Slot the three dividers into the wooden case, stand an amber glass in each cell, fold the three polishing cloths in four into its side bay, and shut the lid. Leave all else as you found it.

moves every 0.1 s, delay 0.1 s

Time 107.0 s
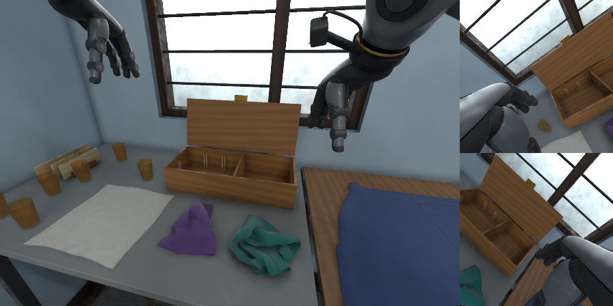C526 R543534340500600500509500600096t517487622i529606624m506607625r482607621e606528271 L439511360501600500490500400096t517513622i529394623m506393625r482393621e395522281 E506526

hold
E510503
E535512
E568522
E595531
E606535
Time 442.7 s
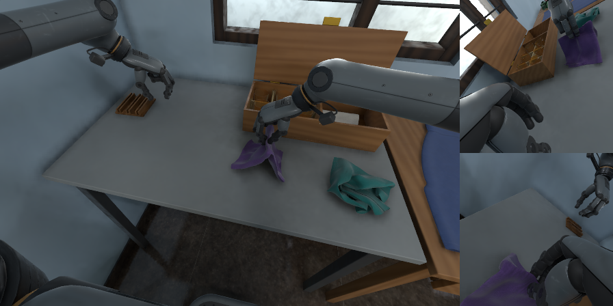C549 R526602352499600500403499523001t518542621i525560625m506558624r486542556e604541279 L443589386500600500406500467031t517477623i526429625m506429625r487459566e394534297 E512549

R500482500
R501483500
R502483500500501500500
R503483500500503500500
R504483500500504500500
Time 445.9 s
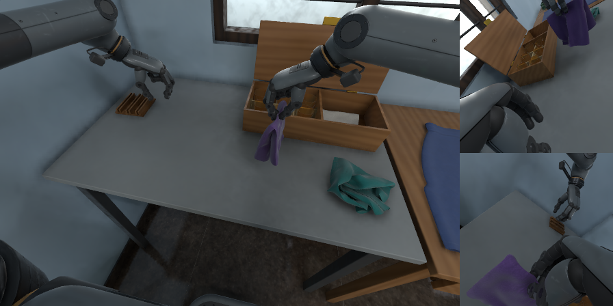C549 R530582352500600500406500535001t517542621i525560625m506558624r486542556e606532275 L443589386500600500406500467031t517477623i526429625m506429625r487459566e394534297 E512549

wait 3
R505499499500503500500
R511499498500507500500
R515498498500511500500
R518498499501514500500
R519498499501516501500
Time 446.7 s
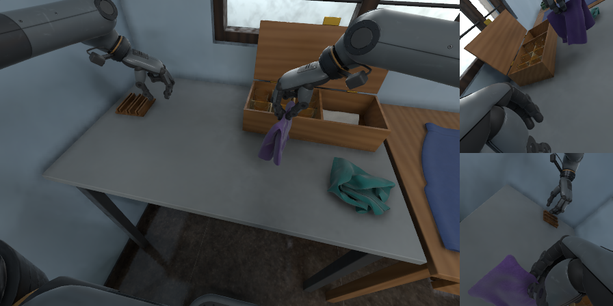C549 R536582351500600500413500549001t517542621i525560625m506558624r486542556e610530269 L443589386500600500406500467031t517477623i526429625m506429625r487459566e394534297 E512549

R519498498500516501500e509492482
R519498498500515500500e508491482
R520498498501515500500m500489495
R520498498501515500500
R519498499500515500500
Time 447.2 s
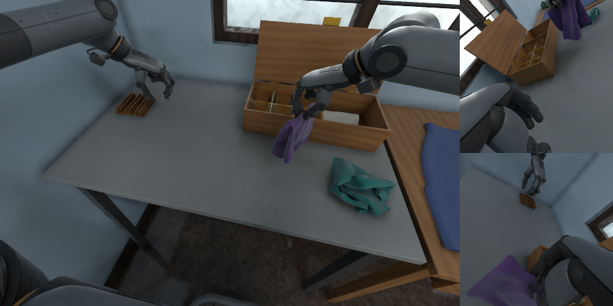C549 R547581351499600502431498573001t516542621i525559625m506558624r486542556e615527259 L443589386500600500406500467031t517477623i526429625m506429625r487459566e394534297 E512549

R519499499500515501500
R520498499501515501500t504521491
R521499499500515500500
R521499499500516500500i499486495
R521499500501516500500m500488494
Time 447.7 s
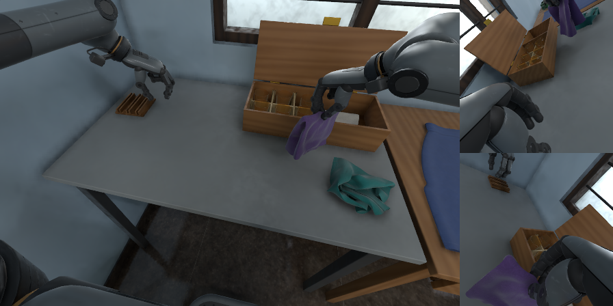C549 R558580350498600503456497590001t516542622i525559625m506559624r486542556e618527251 L443589386500600500406500467031t517477623i526429625m506429625r487459566e394534297 E512549

R522500501501515500500
R523500502501515500500i499485494
R523500502501515500500
R523500502501515500500
R523499502502515500500e501498492
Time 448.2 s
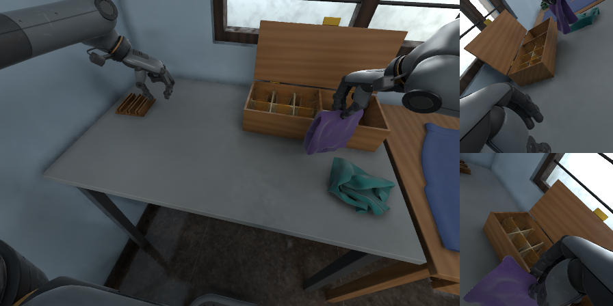C549 R571580351499600505484495599001t515542622i525559625m506559624r486542556e620527245 L443589386500600500406500467031t517477623i526429625m506429625r487459566e394534297 E512549

R523500502502515500500
R522500503501515500500
R522501504501515500500
R521501506501513499500
R519502509501510499500
